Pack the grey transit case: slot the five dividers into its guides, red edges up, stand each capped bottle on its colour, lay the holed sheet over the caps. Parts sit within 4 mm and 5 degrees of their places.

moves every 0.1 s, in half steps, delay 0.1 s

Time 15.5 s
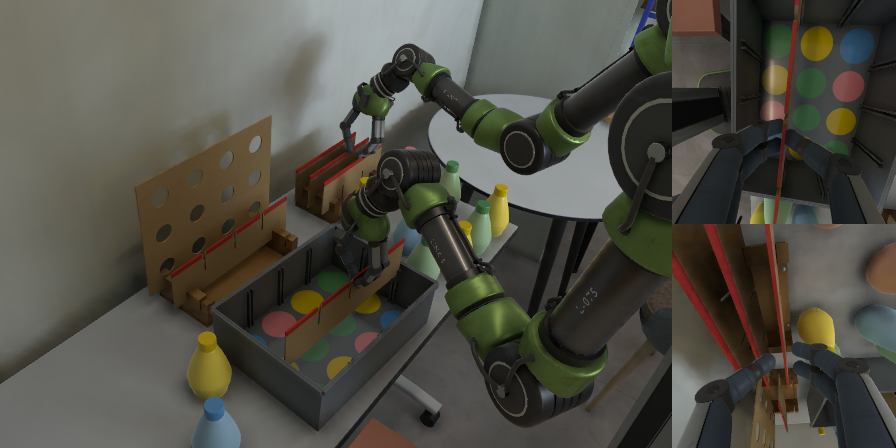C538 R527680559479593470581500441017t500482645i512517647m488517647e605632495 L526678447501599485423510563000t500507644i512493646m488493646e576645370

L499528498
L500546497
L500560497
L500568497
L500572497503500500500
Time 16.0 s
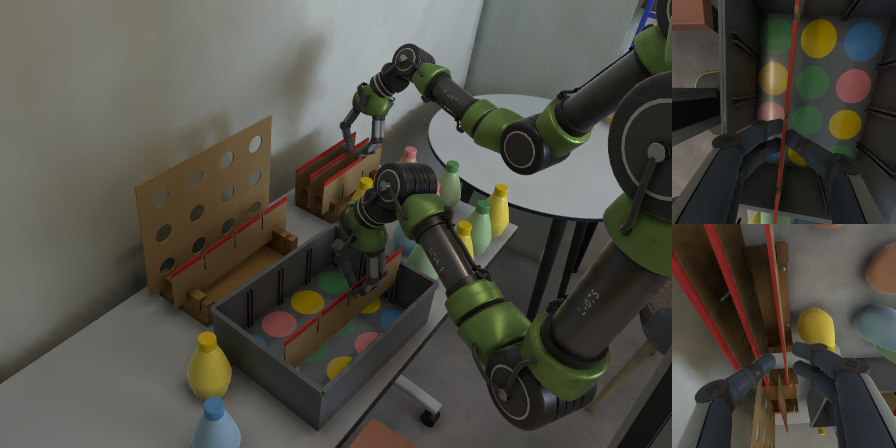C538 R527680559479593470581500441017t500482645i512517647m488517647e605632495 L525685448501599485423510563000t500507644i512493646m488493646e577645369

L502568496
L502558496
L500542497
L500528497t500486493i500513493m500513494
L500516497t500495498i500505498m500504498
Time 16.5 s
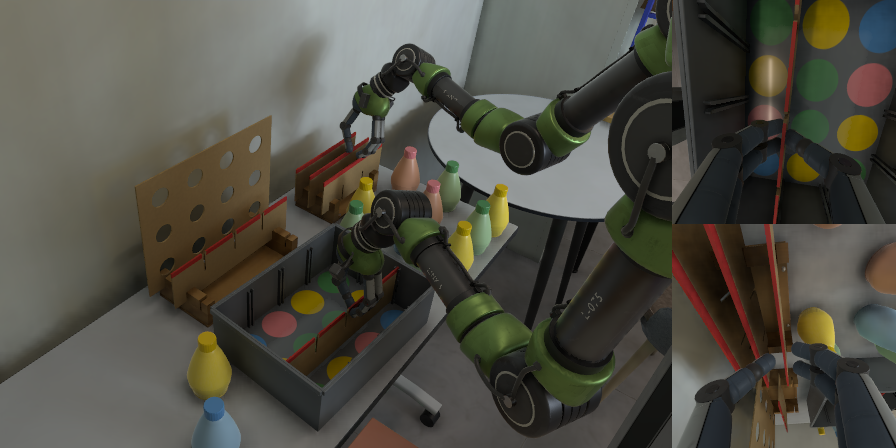C538 R527680559479593470581500441017t500482645i512517647m488517647e605632495 L525697448501599486423510563000t500507644i512493646m488493646e578645367

L502508499t500501500i500499500m500499500
Lt500502500i500498500m500498500
Lt500503500i500497500m500497500
Lt500504500i500496500m500496500
Lt500508500i500492500m500493500
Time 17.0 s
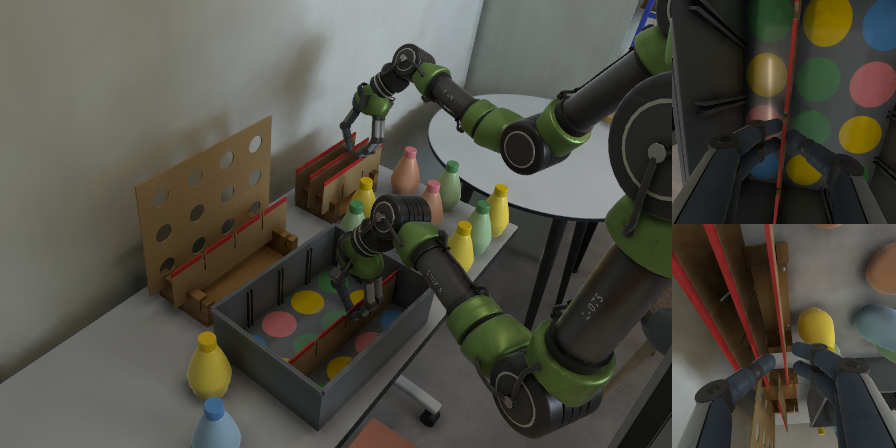C538 R527680559479593470581500441017t500482645i512517647m488517647e605632495 L526699448501599486423510563003t500511645i512490646m488490646e578645367

Lt500506500
Lm500495500
L500496497
L499478498t500501501
L492454503
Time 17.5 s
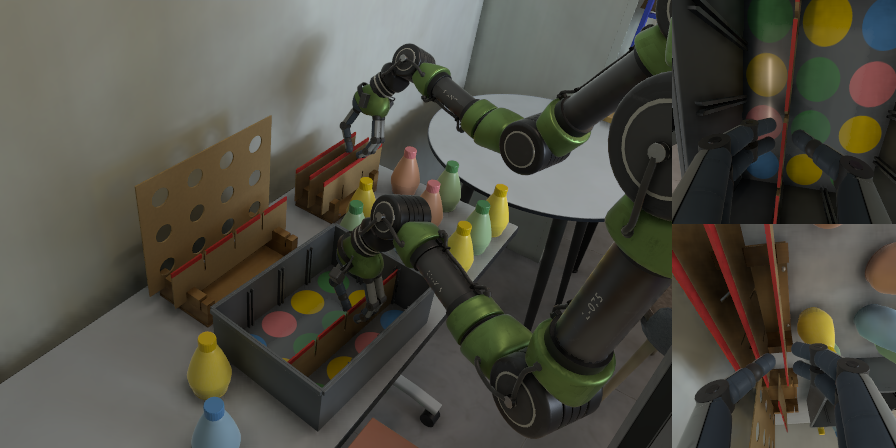C538 R527680559479593470581500441017t500482645i512517647m488517647e605632495 L526699448501599486423510563017t500517645i512483646m488483646e578645367

L473422517503500500500
L449400536507498500500
L418402560512498499500
L390418580516496498500
L370446594519496496500
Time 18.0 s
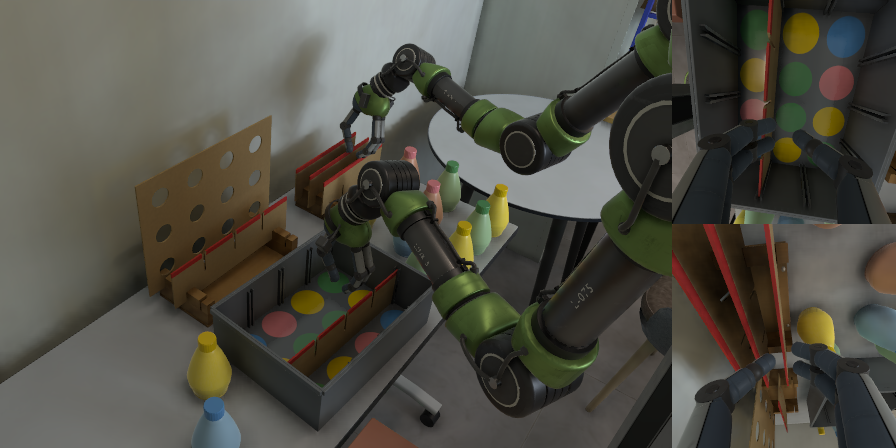C538 R527680559479593470581500441017t500482645i512517647m488517647e605632495 L517683454502600490423507563018t500518646i512483646m488483646e574644374

L359468602520494498500
L356484604522494497500
L356492604523494498500
L365496597522496499500
L379498588520496501500
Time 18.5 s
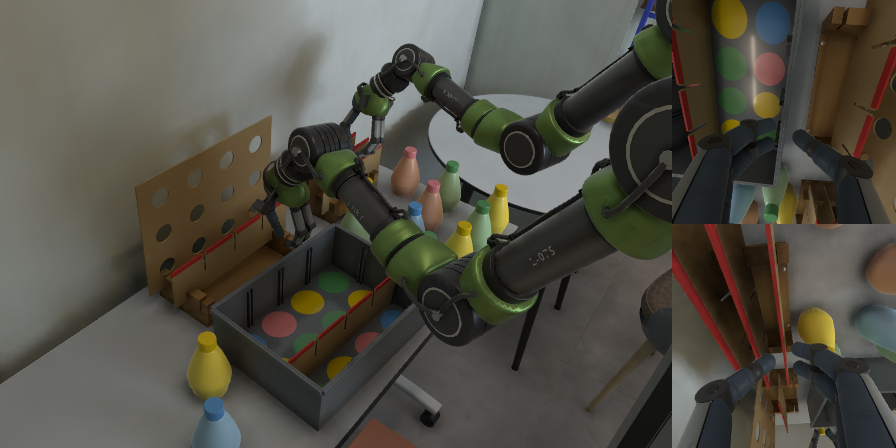C538 R527680559479593470581500441017t500482645i512517647m488517647e605632495 L489678475505600504420501560018t500518646i512483646m488483646e556635393

L398500574517496500500
L418504560516496501500
L443508540
L466512524508498501500
L484508512
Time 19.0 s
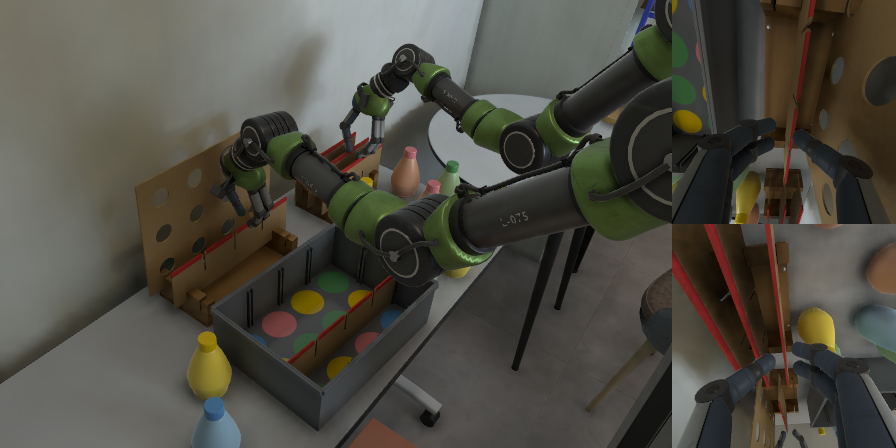C538 R527680559479593470581500441017t500482645i512517647m488517647e605632495 L471679489505599513419496559018t500518646i512483646m488483646e541621405

L493504505
hold
hold
hold
L500518497
L500538497
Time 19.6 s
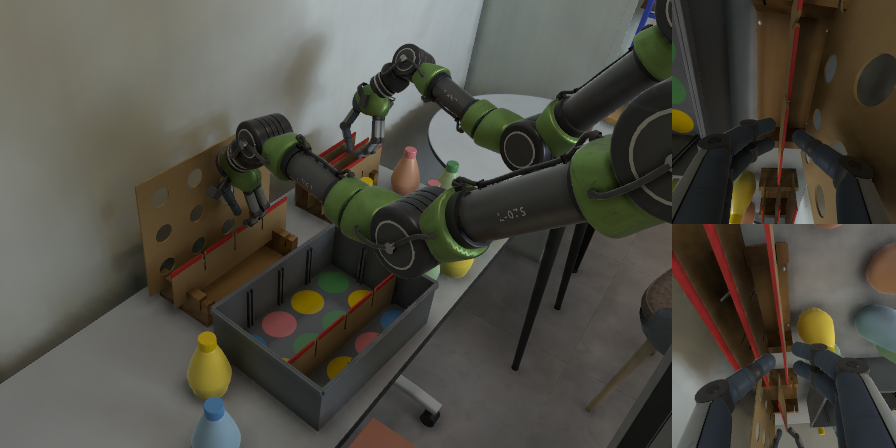C538 R527680559479593470581500441017t500482645i512517647m488517647e605632495 L470680490504599515419495558018t500518646i512483646m488483646e539619407

L500552497
L500550497t500495500i500504500m500504500
L497540500i500505500
L497526500t500494500m500504500
L497512500t500494500i500505500m500504500
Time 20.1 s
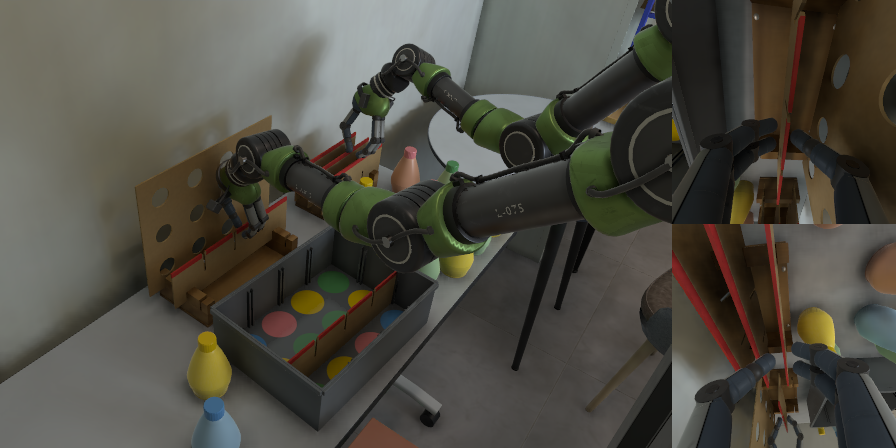C538 R527680559479593470581500441017t500482645i512517647m488517647e605632495 L469689491504599515419495558012t500515646i512485647m488485646e538618408

Lt500494500i500505500m500504500
Lt500494500i500505500m500504500
L500496497i500505500m500505500
L502478496t500500499i500500499m500505500
L505454494t500494497i500504498m500503499
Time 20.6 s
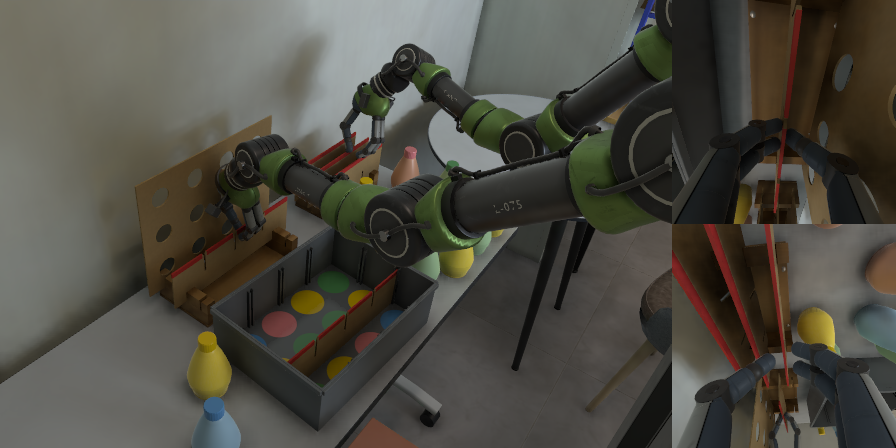C538 R527680559479593470581500441017t500482645i512517647m488517647e605632495 L469691491504599515419495558000t500508646i512491647m488490647e537616409

L515420487499502498500t500486493i500510496m500508496
L532394475t500478488i500515493m500513492
L555388456497504495500t500478488i500517492m500516492
L578400440494504495500m500516492
L598426424493506493500t500480489
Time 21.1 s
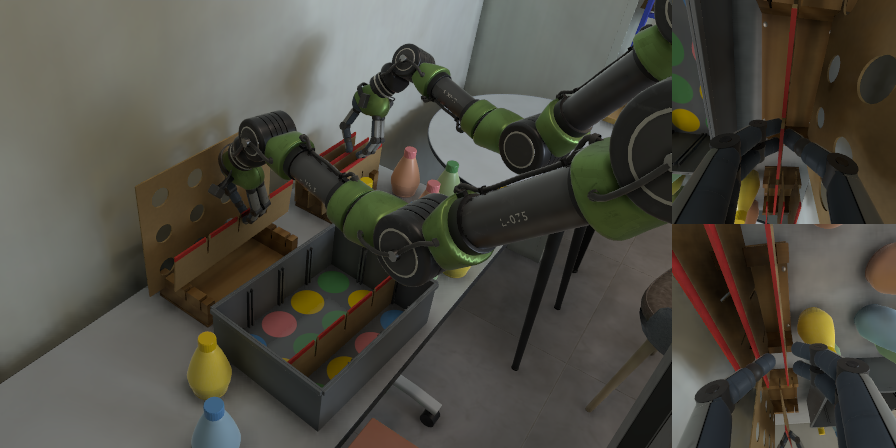C538 R527680559479593470581500441017t500482645i512517647m488517647e605632495 L472676488505599514419495559000t500505645i512491646m488491646e542622404

L611452414491506491500
L619474409490506490500
L621488408489506491500
L616496411489506491500
L606500418490506492500
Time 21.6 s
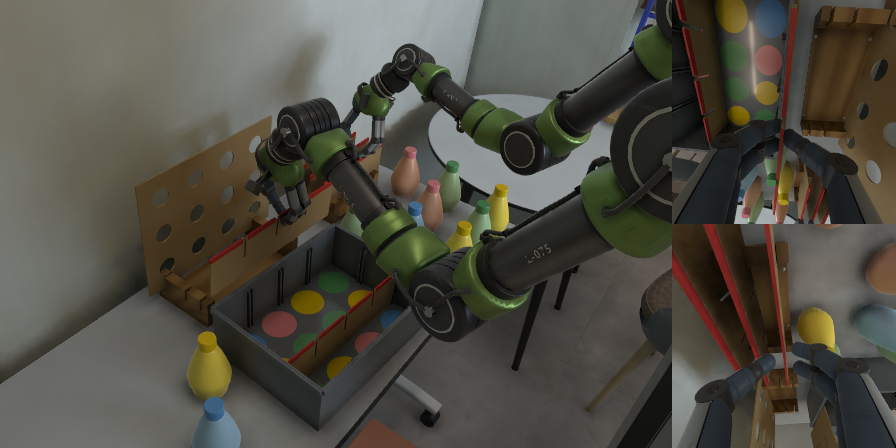C538 R527680559479593470581500441017t500482645i512517647m488517647e605632495 L493666473510599509421502562000t500505645i512491646m488491646e554635392

L582504435493506493500
L557506455494504495500
L533506474
L517504486
L507502493
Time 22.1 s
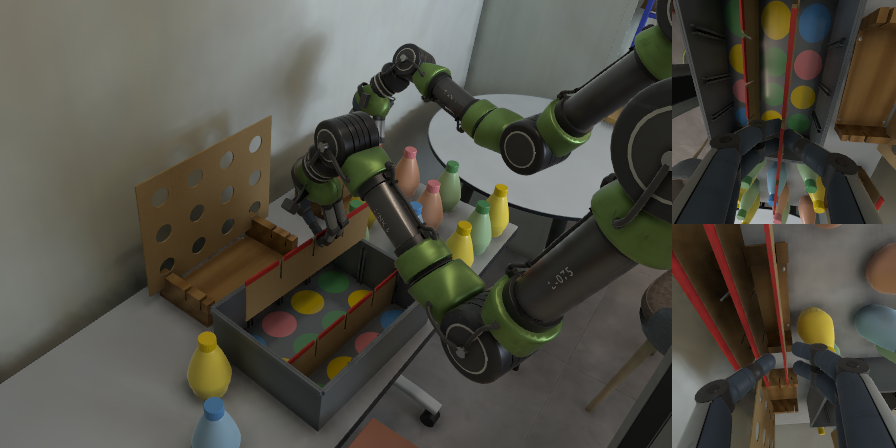C538 R527680559479593470581500441017t500482645i512517647m488517647e605632495 L509667461514599504424508564000t500505645i512491646m488491646e564641383

hold
hold
hold
L500510500500500503500
L501520502498498504500
L501528502
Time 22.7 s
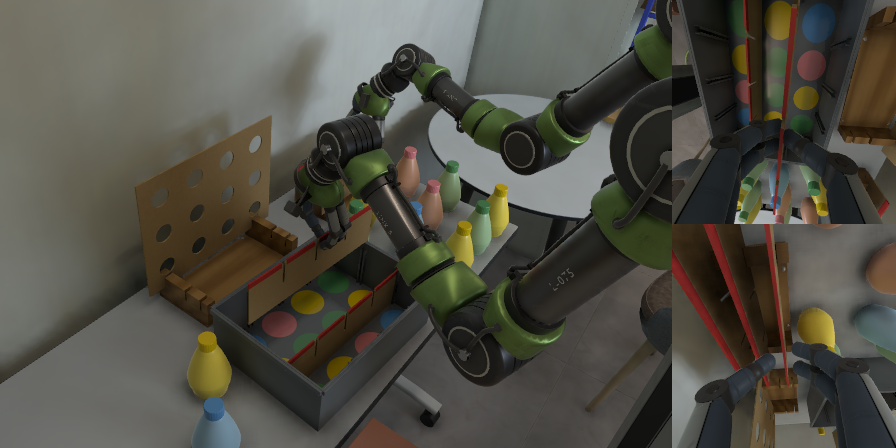C538 R527680559479593470581500441017t500482645i512517647m488517647e605632495 L509668460514599503424509564000t500505645i512491646m488491646e564641382

L501528502498498504500
L503522500
L504514502501500502500t500481490i500518491m500517492
L502510499506500498500
L499510496507500495500
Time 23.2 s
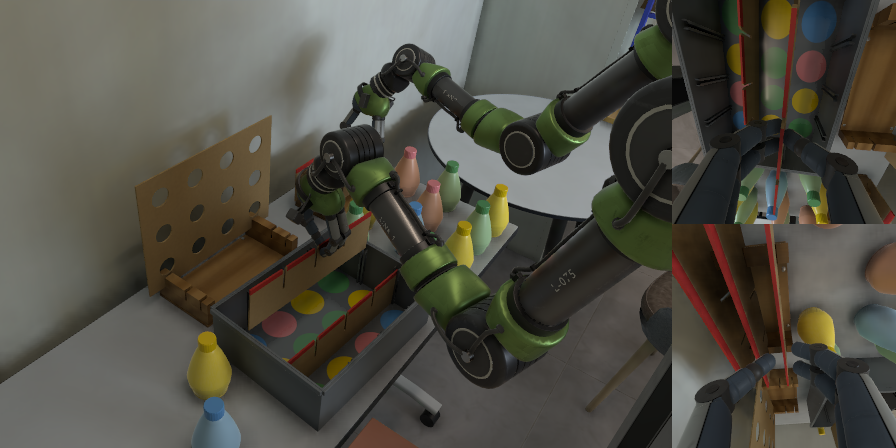C538 R527680559479593470581500441017t500482645i512517647m488517647e605632495 L509673461512599502423508563000t500506645i512492646m488491646e565641382

L497512492507500495500
L497512492
L498520494
L499526496
L500524497
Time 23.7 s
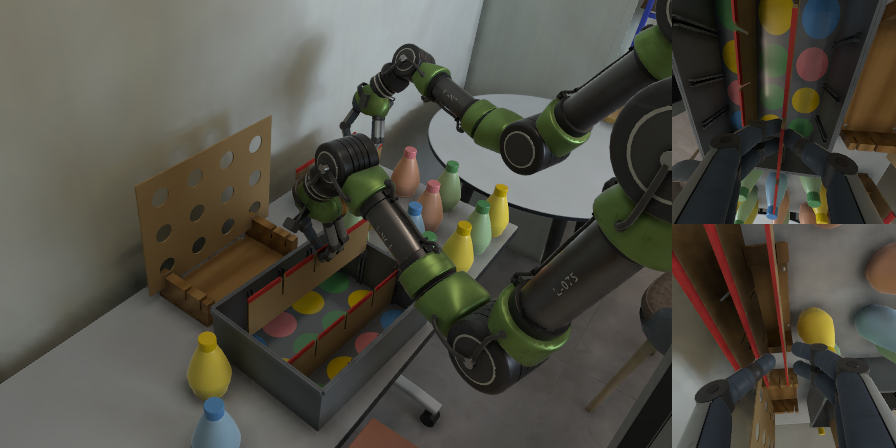C538 R527680559479593470581500441017t500482645i512517647m488517647e605632495 L509676461514599505423508564000t500506645i512492646m488491646e566642380

hold
hold
hold
hold
L500514497
L500528497502498499500
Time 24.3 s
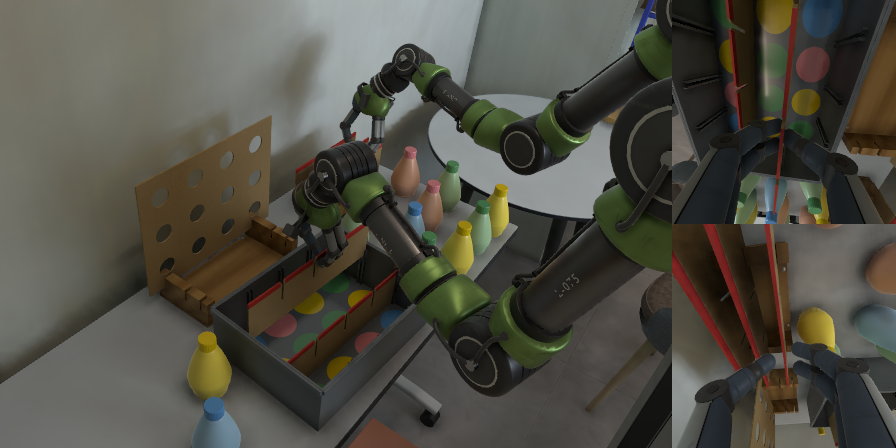C538 R527680559479593470581500441017t500482645i512517647m488517647e605632495 L509678461514599506423508564000t500506645i512492646m488491646e566642379

L500546497
L502558496
L500568497
L500572497
L500566497
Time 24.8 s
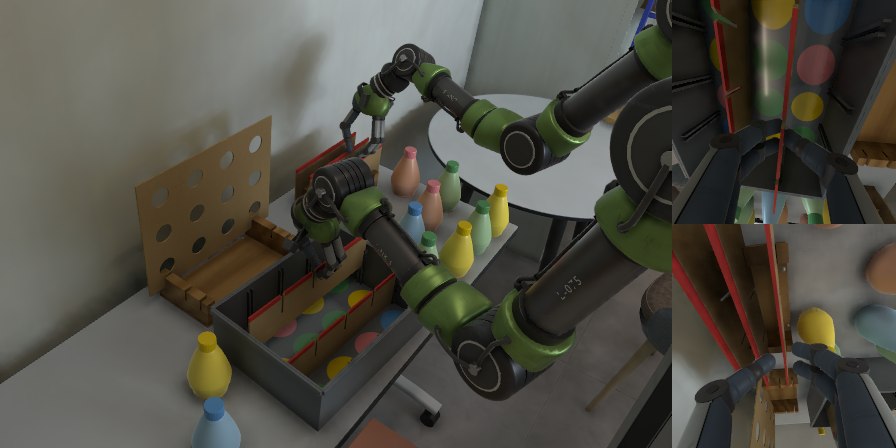C538 R527680559479593470581500441017t500482645i512517647m488517647e605632495 L509687461515599506423508563000t500506645i512492646m488491646e567642378

L500558497
L500542497
L502528499t500486493i500514494m500513494
L502514499t500495498i500505498m500505498
L502508499t500501500i500499500m500499500
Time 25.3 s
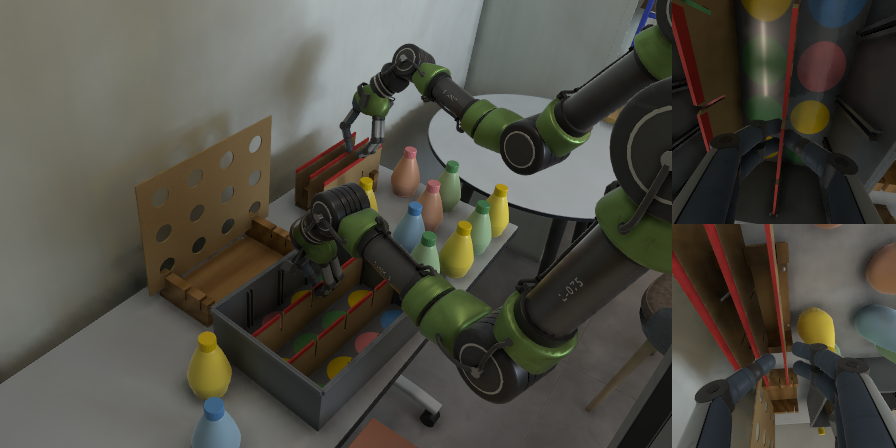C538 R527680559479593470581500441017t500482645i512517647m488517647e605632495 L509698461515599506423508563000t500506645i512492646m488491646e567643378

Lt500502500i500498500m500498500
Lt500503500i500497500m500497500
Lt500504500i500496500m500496500
Lt500510500i500493500m500493500
Lt500508500i500495500m500496500
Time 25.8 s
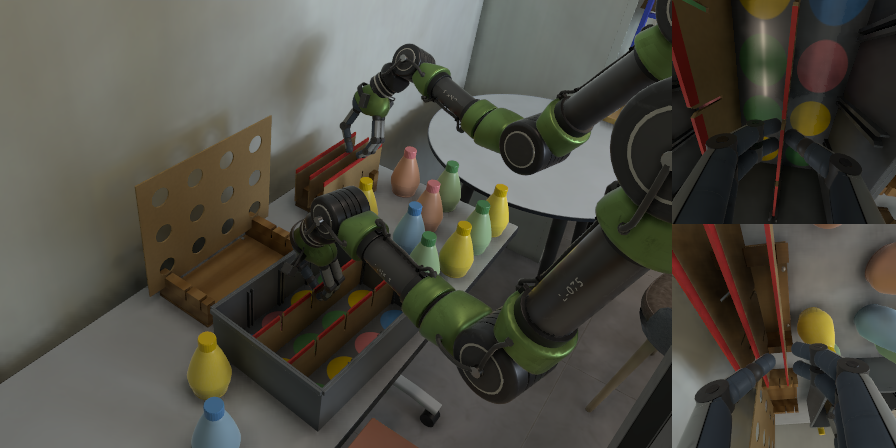C538 R527680559479593470581500441017t500482645i512517647m488517647e605632495 L509699461515599506423508563005t500510645i512488647m488488646e567643378

Lm500497500
R500502497 L502494496
R502520499 L501478494t500501500
R503542500 L498456490
R504554502 L489426474500494503500
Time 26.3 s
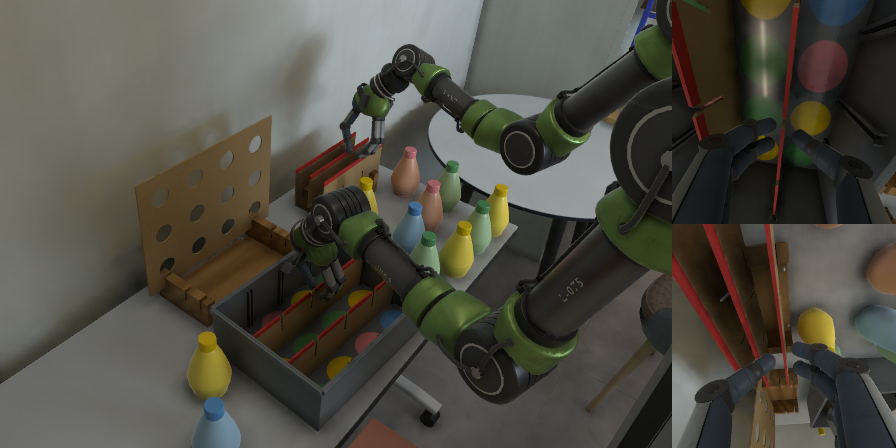C538 R527681559479593470581500441017t500482645i512517647m488517647e605632495 L509698461515599506423507563017t500518645i512483647m488483646e568643377

R503554500t500504500i500496500m500496500 L478406452498488504500
R502540499t500505500i500495500m500495500 L465406422498478504500
R502526496t500505500i500495500m500495500 L455420397495470503500t500505500i500495500m500495500
R502512496t500505500i500495500m500495500 L445442380493464505500t500513500i500487500m500487500
Rt500505500i500495500m500495500 L441464371493462505500
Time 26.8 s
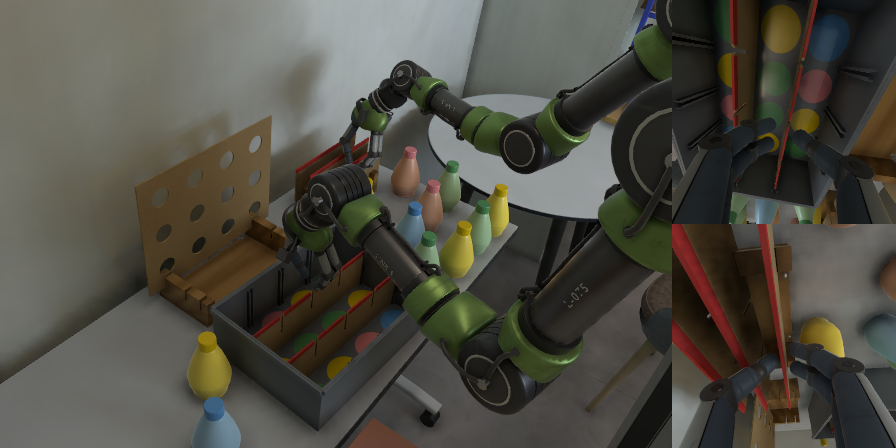C538 R528690559479593470581500441009t500486645i512513647m488513647e605632496 L504683451512599507417506555020t500519645i512482647m488482646e569644374

Rt500505500i500495500m500495500 L439480365493460505500
R502496499t500505500i500495500m500495500 L438490363493460505500
R502478499t500504499i500497499m500497499 L437496361492460506500
R500452497500498500500t500511494i500491496m500491496 L437498361493460507500
R496416488500496500500t500519489i500485492m500485492 L437500361493460507500
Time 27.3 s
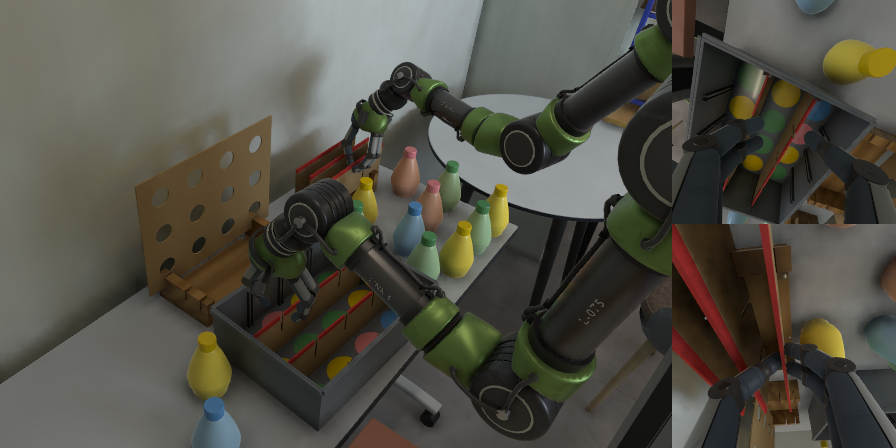C538 R528691559479593470581500441000t500491646i512508647m488508647e605632495 L492678425507600505405505531043t500531645i512470647m488470646e571645366

R494390475500490500500t500520487i500484491m500484491 L438500363493460507500
R490384444502482499500t500520488i500483491m500483491 L440500366492460506500
R483396414502470499500t500520489i500483492m500483492 L442500372493462505500
R476426382500460497500t500519490 L449500389493466505500
R472454366500454497500 L457502408496472505500
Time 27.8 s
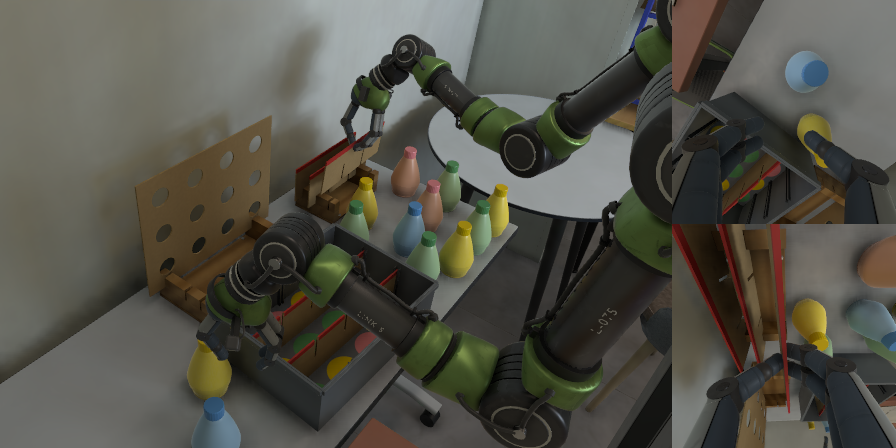C538 R526672552481593470586500448000t500493644i512507646m488507646e605633493 L479678398502600502400502504044t500531645i512470647m488470646e572645363

R468476354500450497500 L470504433495480503500
R468490351500448497500 L482506454497488502500
R467496349500446497500 L492504474
R469498348500446497500
R469498348500446497500
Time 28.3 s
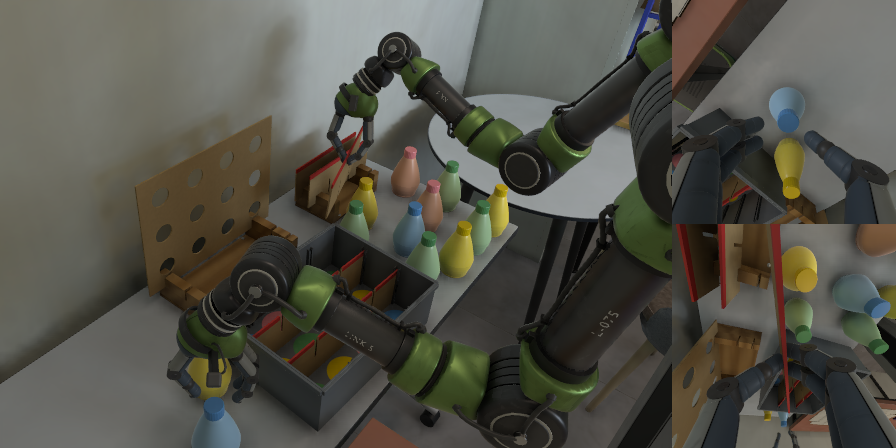C538 R520666525494594467598499479000t500493644i512507646m488507646e603636484 L473679385501600500400501490044t500531645i512470647m488470646e570645362

R469498348500448497500 L500500497
R469498348500448497500
R469498348500448497500
R469498348500448497500
R467498349500448497500
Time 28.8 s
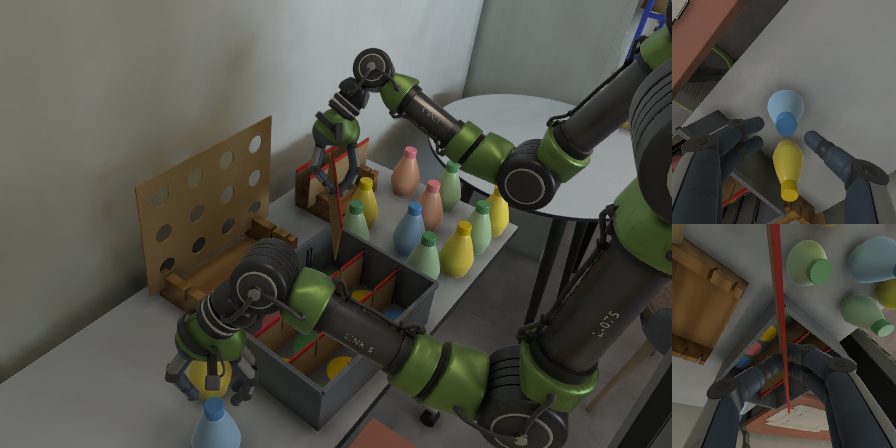C538 R514666495508594468599496515000t500493644i512507646m488507646e599637475 L472680384500600500401500490044t500531645i512470647m488470646e570645362

R469498348500448497500
R469498348500448497500
R469498348500448497500
R470498350500448497500
R470498353500448497500
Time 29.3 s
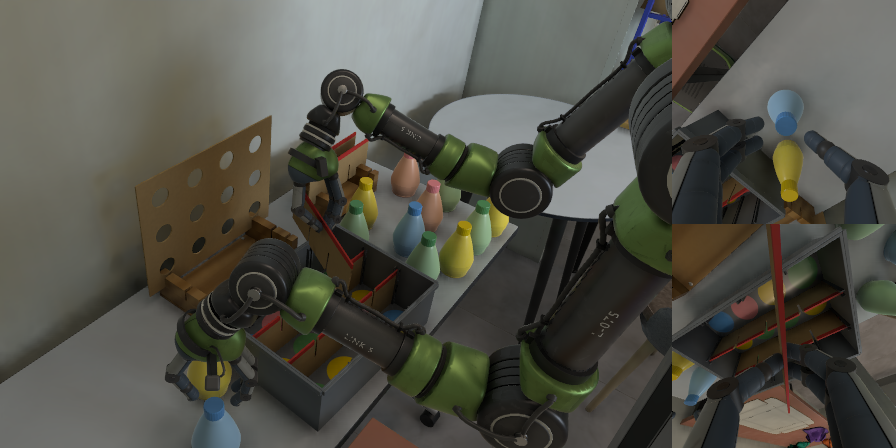C538 R507666465521594475587494549000t500493644i512507646m488507646e592635467 L472680384500600500400500490044t500531645i512470647m488470646e570645362

R473498360500450497500
R477500377502458499500
R481502396500466500500
R487502426500476500500
R493502451500484500500
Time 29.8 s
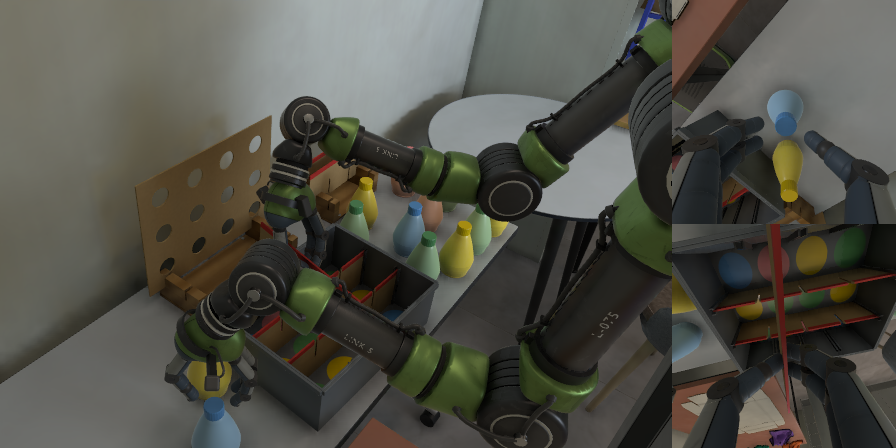C538 R502667439530594484567491574000t500493644i512507646m488507646e582630458 L472680384500600500400500490044t500531645i512470647m488470646e570645362

R497502475500490500500
R499502488
hold
hold
hold
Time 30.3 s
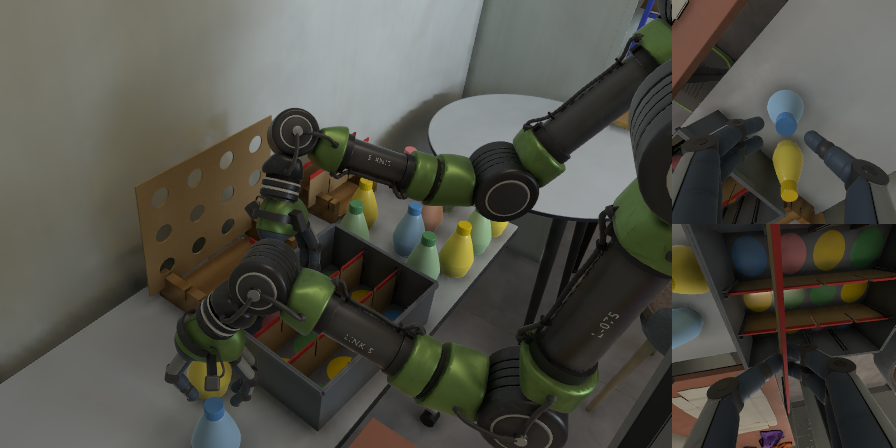C538 R500667433531594487561491579000t500493644i512507646m488507646e579628455 L472680384500600500400500490044t500531645i512470647m488470646e570645362

hold
hold
R504498502 L504498502
R505500504
hold
L502496503
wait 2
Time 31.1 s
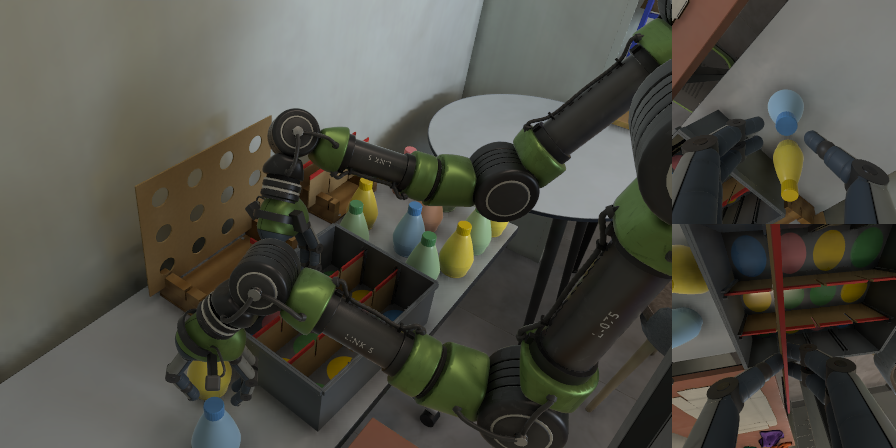C538 R500668433531594486561491579000t500493644i512507646m488507646e579628455 L473680384500600500400500490044t500531645i512470647m488470646e570645362

L503498500
hold
R503500500t500518491i500483491m500482491
R503508500503500500500
R504518499
R504524499
R506526498
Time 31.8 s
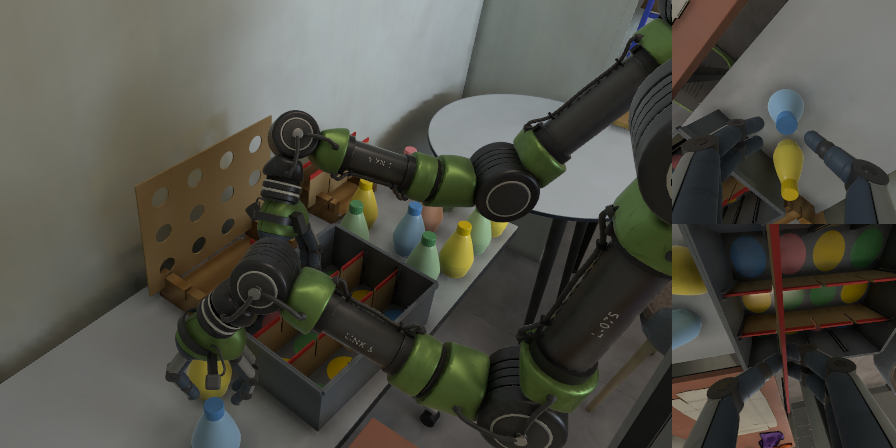C538 R500669433531594487561491579000t500493644i512507646m488507646e579629455 L473679385500600500400500490044t500531645i512470647m488470646e570645362

R506518498501500502500
R506514498500500500500
R501512502497500495500
R498512504494500492500
R496512505
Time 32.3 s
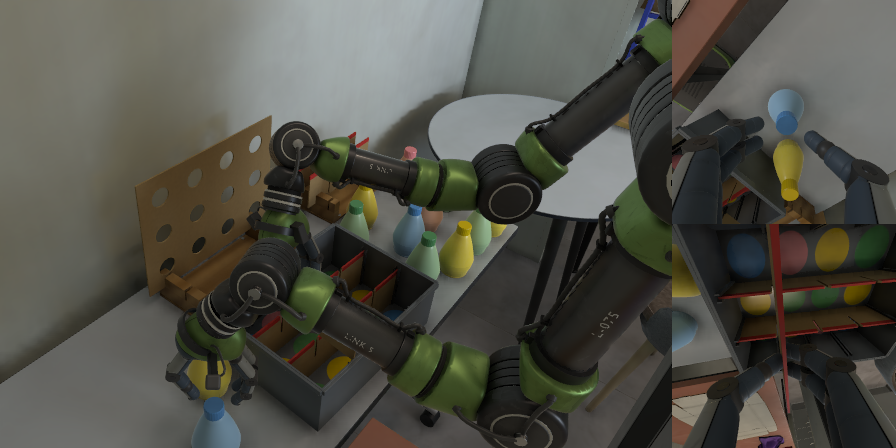C538 R501673433532594487561490579000t500493644i512507646m488507646e580629455 L473679385500600500400500490044t500531645i512470647m488470646e570645362

R498514504495500496500
R501522504
R502526503
R504520502
R503512500
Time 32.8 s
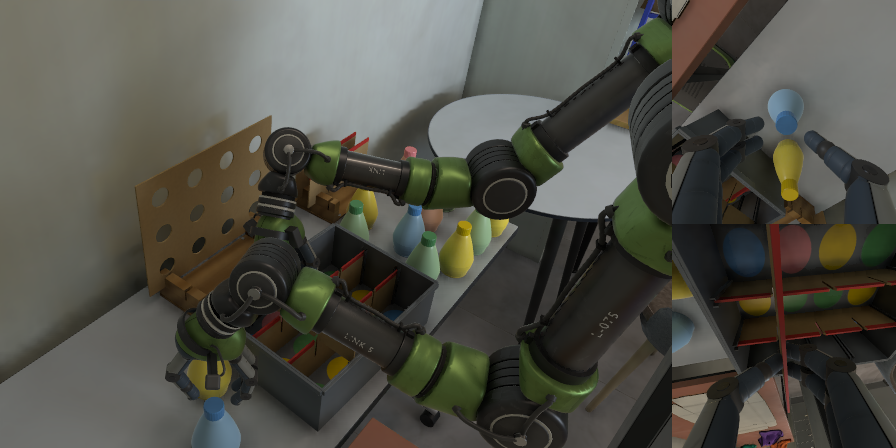C538 R500677433535593485560491579000t500493644i512507646m488507646e578628456 L472679385500600500400500490044t500531645i512470647m488470646e570645362

hold
hold
hold
R503512500501500502500
R501528502502500503500
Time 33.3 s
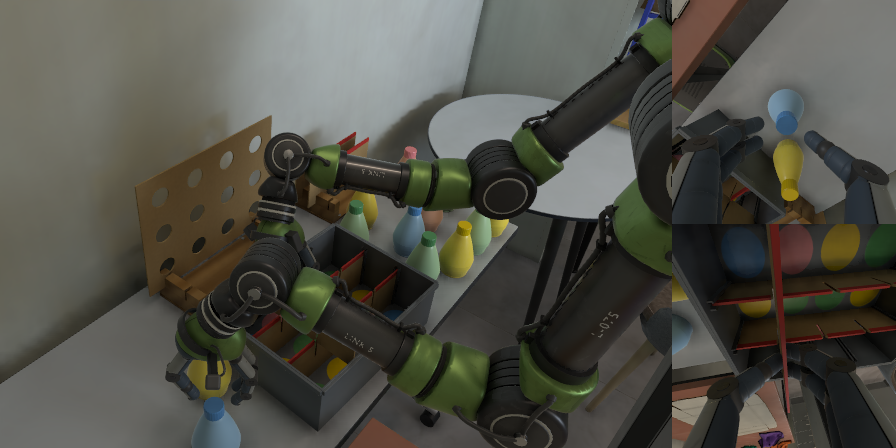C538 R500678433535593484560491579000t500493644i512507646m488507646e578628456 L473679385500600500400500490044t500531645i512470647m488470646e570645362

R503548500
R503558500
R503566500
R503570500
R501566502
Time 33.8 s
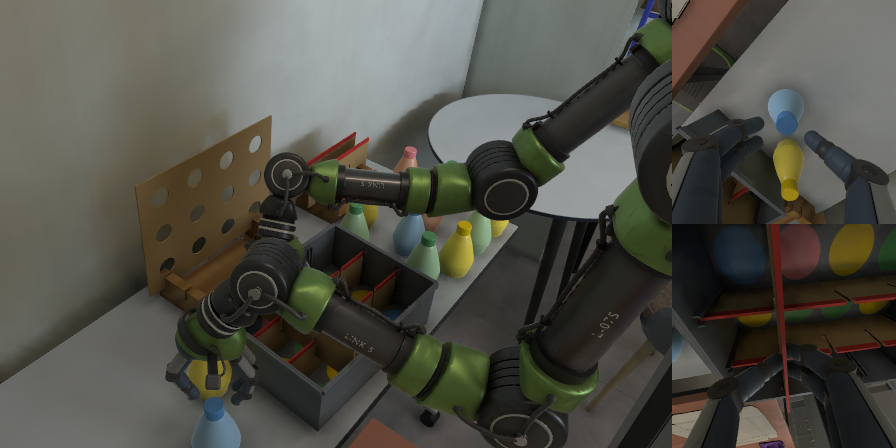C538 R500689433534593485560491579000t500493644i512507646m488507646e579628455 L473679385500600500400500490044t500531645i512470647m488470646e570645362

R503558500
R503542500
R503528500t500514494i500487494m500487494
R503514500t500505498i500495498m500495498
R501508502t500499500i500501500m500501500
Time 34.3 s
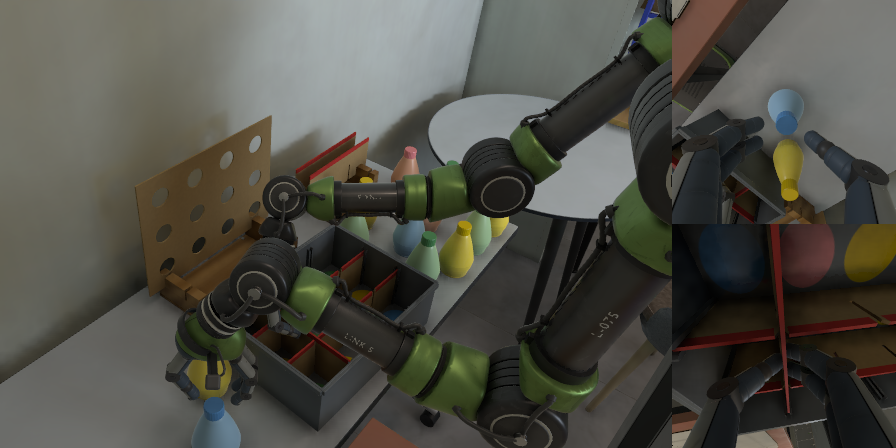C538 R500698433534593485561490579000t500492645i512507646m488507646e577627455 L472679385500600500400500490044t500531645i512470647m488470646e570645362

Rt500498500i500502500m500502500
Rt500497500i500503500m500503500
Rt500496500i500504500m500504500
R503498500t500492500i500507500m500507500
Rt500494500
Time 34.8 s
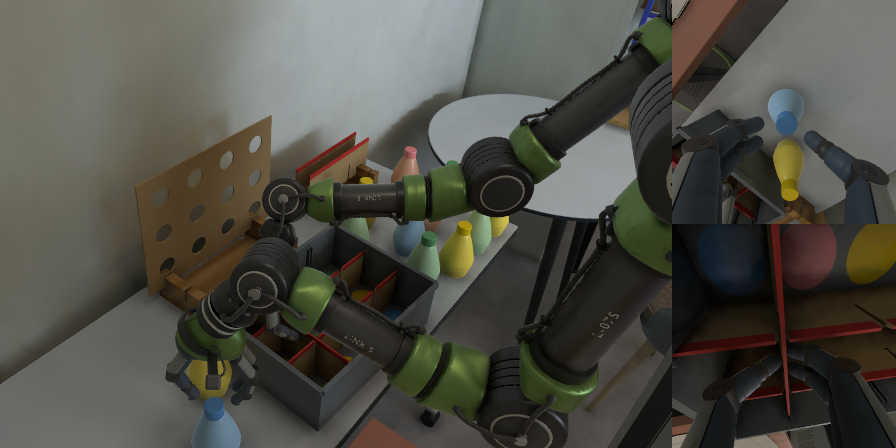C538 R500699433533593485561491579006t500488645i512511646m488511646e577627455 L473679385500600500400500490044t500531645i512470647m488470646e570645362

Ri500505500m500505500
R503494500
R504476502498502501500
R504454509498504501500
R509422533498512501500
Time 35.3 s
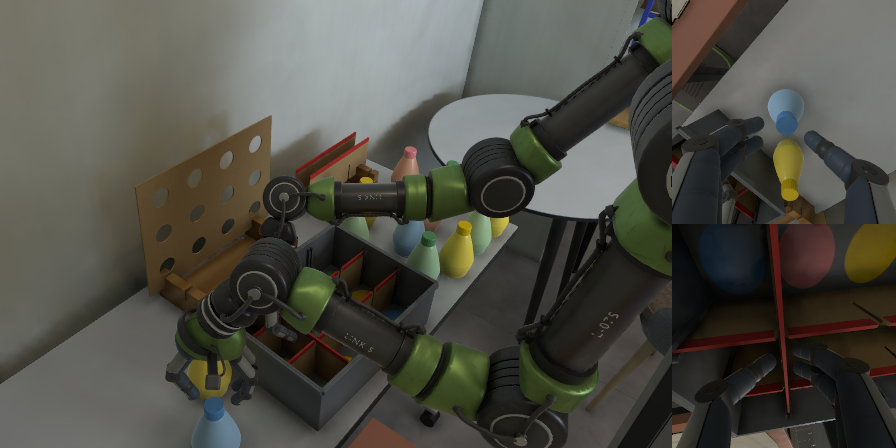C538 R500698434533593485561491579017t500483645i512517646m488517646e577627456 L472679385500600500400500490044t500531645i512470647m488470646e570645362

R512400562498520501500
R519400604498534501500
R526416638498546501500
R530446665498554501500
R532468678500558503500
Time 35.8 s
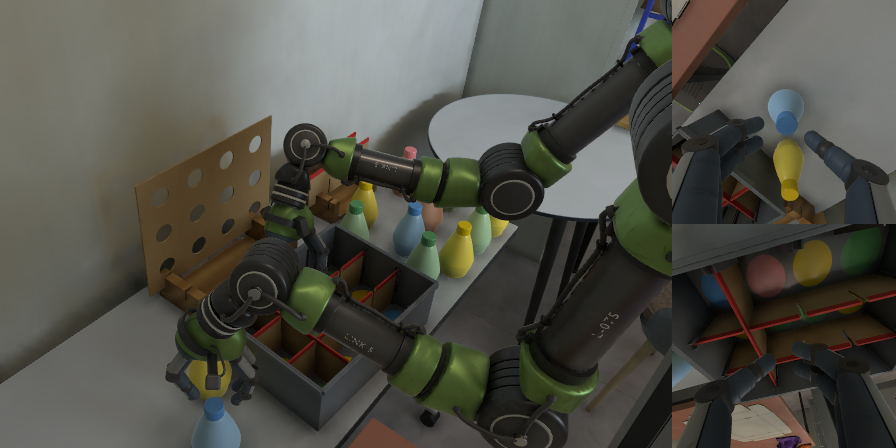C538 R502681450528593478575493565017t500483645i512517646m488517646e585632461 L473679385500600500400500490044t500531645i512470647m488470646e570645362

R531486683500560503500
R532492685500560503500
R532498685500562503500
R532498685500562503500
R533500682501562504500
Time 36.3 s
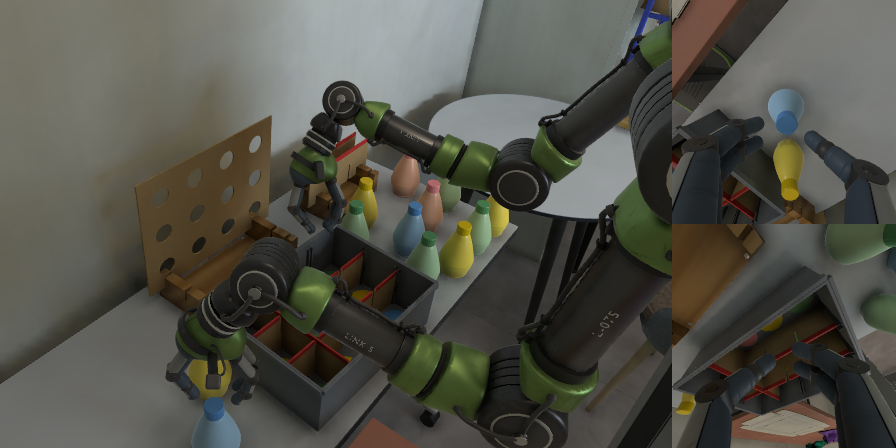C538 R508678486515593468595495529017t500483645i512517646m488517646e594635472 L473679385500600500400500490044t500531645i512470647m488470646e570645362

R533500682502560503500
R533498682502560503500
R532498685502562503500
R531498683501562504500
R533498682501562504500
